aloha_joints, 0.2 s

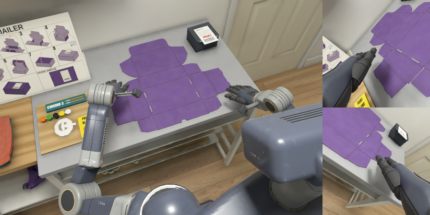R joints 66 28 -67 128 22 -99 18, 417 -226 839, 0 0 -100, 100 0 0, 29, tips 56 104 75, 27 143 97, 5 153 102, -18 145 98, -40 123 85. L joints 48 66 -58 92 54 -85 13, 565 237 909, -3 1 -100, -97 26 3, 28, tips 55 -104 75, 26 -140 101, 4 -153 102, -18 -145 98, -40 -123 85. Torso joints 477. Base. Camera -16 254 1715, 53 -17 -83, -34 -94 -2
[0.836, 1.149, -1.018, 1.602, 0.949, -1.480, 0.226, 0.29, 0.055, -0.104, 0.075, 0.026, -0.140, 0.101, 0.004, -0.153, 0.102, -0.018, -0.145, 0.098, -0.040, -0.123, 0.085, 1.147, 0.493, -1.166, 2.226, 0.377, -1.721, 0.322, 0.30, 0.056, 0.104, 0.075, 0.027, 0.143, 0.097, 0.005, 0.153, 0.102, -0.018, 0.145, 0.098, -0.040, 0.123, 0.085, 0.477, 0.000, 0.000, 0.000]

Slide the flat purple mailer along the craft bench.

[0.834, 1.130, -1.030, 1.588, 0.933, -1.457, 0.214, 0.29, 0.055, -0.104, 0.075, 0.027, -0.143, 0.097, 0.004, -0.153, 0.102, -0.017, -0.145, 0.097, -0.040, -0.123, 0.086, 1.075, 0.572, -1.100, 2.147, 0.448, -1.693, 0.319, 0.31, 0.055, 0.104, 0.075, 0.027, 0.143, 0.097, 0.005, 0.153, 0.103, -0.017, 0.144, 0.098, -0.040, 0.123, 0.086, 0.477, 0.000, 0.000, 0.000]
